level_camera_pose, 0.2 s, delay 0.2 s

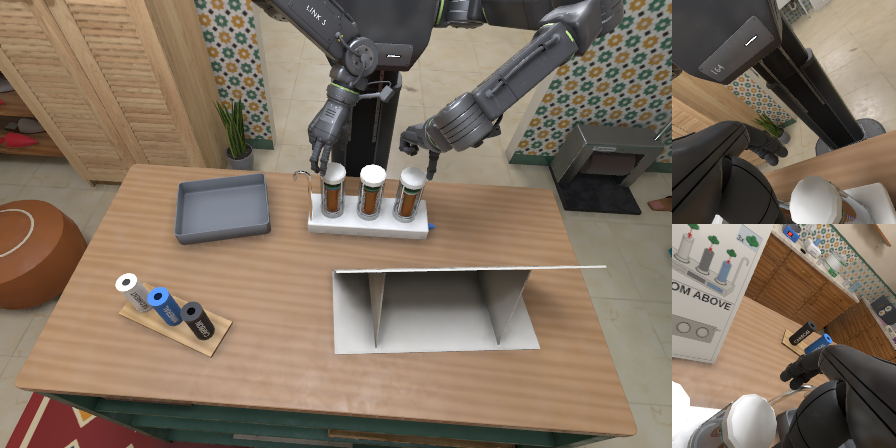R 0 564 590, 0 100 0, -56 0 -83, 74, tips 13 -4 104, 20 82 106, 5 82 105, -8 34 55, -18 33 50. L 183 556 577, 1 100 1, 34 0 -94, 74, tips 13 4 104, 20 -82 105, 5 -82 105, -8 -34 56, -18 -33 50. Base. Camera 775, 1 80 59, 100 -2 0
R500641397500600500444500417074t500500500i500500500m500500500r500500500l500500500 L546639394501600501534500406074t500500500i500500500m500500500r500500500l500500500 B500500500

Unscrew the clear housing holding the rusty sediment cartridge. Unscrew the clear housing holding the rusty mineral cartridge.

Rr501500500l500500501 L545641395501600500530500405073i500501500l500500499
